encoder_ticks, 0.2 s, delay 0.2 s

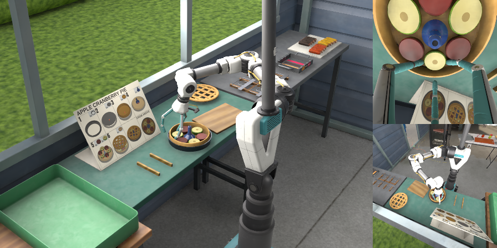R joints 99 41 -97 102 -97 72 152, 569 -67 32, 22 13 -97, -3 99 13, 71, tips 0 -42 199, 36 21 200, -36 21 199. Torso joints 279. Base. Camera -766 1474 1355, 53 -66 -53, -78 -63 0
3170,2509,941,3211,945,2863,3780,71,0,-42,199,36,21,200,-36,21,199,279,0,0,2048

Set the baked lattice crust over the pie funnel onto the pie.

3233,2533,970,3202,1019,2923,3702,82,0,-50,199,43,25,199,-44,25,199,279,0,0,2048
